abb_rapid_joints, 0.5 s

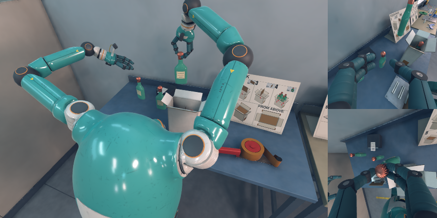R joints 129 44 -76 65 -65 90 -26, 529 -15 1280, 24 26 -94, -13 -95 -30, 22, tips 0 -23 145, 12 17 147, -12 16 147. L joints 99 107 -76 111 -36 46 -131, 472 269 1199, 48 -69 -54, -82 -57 0, 31, tips 0 24 145, 12 -24 147, -12 -24 147. Torso joints 476. Base. Camera -282 -277 1624, 69 32 -64, 38 -92 -5
T_ROB_R: MoveAbsJ [129.3,43.5,-76.5,65.1,-64.9,90.5,-25.5], vmax, fine, tool0;
T_ROB_R: g_MoveTo 22.1;
T_ROB_R: Set_thumb [0.0,-22.8,145.1];
T_ROB_R: Set_index [11.5,16.7,146.6];
T_ROB_R: Set_middle [-11.5,16.0,146.6];
T_ROB_L: MoveAbsJ [98.5,106.9,-76.0,111.0,-36.0,45.8,-131.2], vmax, fine, tool0;
T_ROB_L: g_MoveTo 31.1;
T_ROB_L: Set_thumb [0.0,24.5,145.0];
T_ROB_L: Set_index [11.5,-23.9,147.1];
T_ROB_L: Set_middle [-11.5,-23.6,146.8];
Set_torso [476.1];
Set_base [0.0,0.0,0.0];

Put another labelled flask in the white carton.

T_ROB_R: MoveAbsJ [133.7,56.2,-76.3,91.6,-60.9,89.3,-4.6], vmax, fine, tool0;
T_ROB_R: g_MoveTo 7.3;
T_ROB_R: Set_thumb [0.0,-3.4,137.6];
T_ROB_R: Set_index [11.5,-0.7,139.8];
T_ROB_R: Set_middle [-11.5,-0.2,139.5];
T_ROB_L: MoveAbsJ [98.5,106.8,-76.0,111.0,-36.1,45.8,-131.2], vmax, fine, tool0;
T_ROB_L: g_MoveTo 31.0;
T_ROB_L: Set_thumb [0.0,24.5,145.1];
T_ROB_L: Set_index [11.5,-23.6,147.1];
T_ROB_L: Set_middle [-11.5,-22.8,146.7];
Set_base [-0.1,0.0,0.0];
